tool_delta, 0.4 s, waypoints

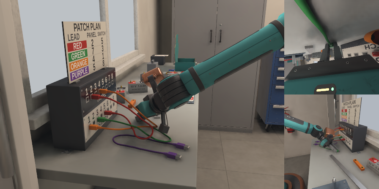R -10 333 861, -45 61 66, -83 0 -56, 14. Camera 349, -1 27 96, 100 2 0

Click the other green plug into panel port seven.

R418517441461500470486
